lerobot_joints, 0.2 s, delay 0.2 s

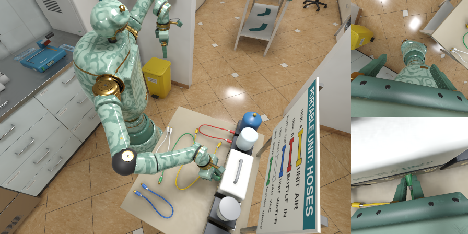R joints 85 71 -102 93 70 -57 -101, 543 -494 57, 49 -21 -85, -41 -91 -1, 15. L joints 145 40 -103 131 161 -100 114, 290 138 336, 0 0 -100, 0 -100 0, 110. Torso joints 346. Base. Camera 379 -741 898, -4 58 -81, 100 1 -4
{"right_j1.pos": 85.3, "right_j2.pos": 71.0, "right_j3.pos": -101.6, "right_j4.pos": 92.8, "right_j5.pos": 69.7, "right_j6.pos": -57.4, "right_j7.pos": -100.7, "right_grip.pos": 13, "left_j1.pos": 144.7, "left_j2.pos": 40.3, "left_j3.pos": -102.5, "left_j4.pos": 130.8, "left_j5.pos": 161.0, "left_j6.pos": -99.6, "left_j7.pos": 114.4, "left_grip.pos": 100, "t1.pos": 345.6, "forward.pos": 0.0, "left.pos": 0.0, "turn_left.pos": 0.0}

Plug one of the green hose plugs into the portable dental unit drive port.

{"right_j1.pos": 85.3, "right_j2.pos": 71.1, "right_j3.pos": -101.6, "right_j4.pos": 93.0, "right_j5.pos": 69.6, "right_j6.pos": -57.5, "right_j7.pos": -100.5, "right_grip.pos": 27, "left_j1.pos": 144.7, "left_j2.pos": 40.3, "left_j3.pos": -102.5, "left_j4.pos": 130.8, "left_j5.pos": 161.0, "left_j6.pos": -99.6, "left_j7.pos": 114.4, "left_grip.pos": 100, "t1.pos": 345.6, "forward.pos": -0.3, "left.pos": 0.1, "turn_left.pos": 0.0}
